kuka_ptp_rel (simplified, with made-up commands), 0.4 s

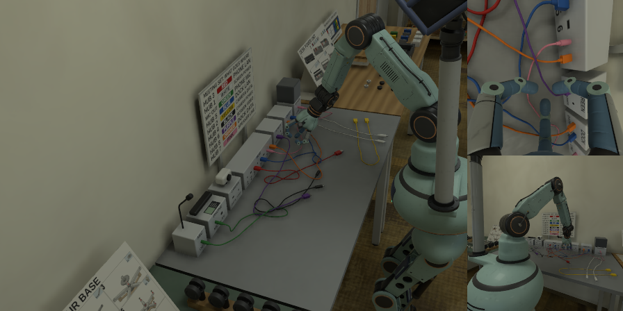R joints 26 40 111 96 23 -78, 533 -170 878, 52 14 -84, 70 -64 33, 25, tips 0 -20 133, 18 10 133, -18 10 133. Torso joints 303. Base. Camera -65 1486 1977, 40 -73 -55, -90 -42 -9

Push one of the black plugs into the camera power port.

PTP_REL {A1 -1.21, A2 -1.85, A3 2.20, A4 -14.90, A5 3.59, A6 -10.09}
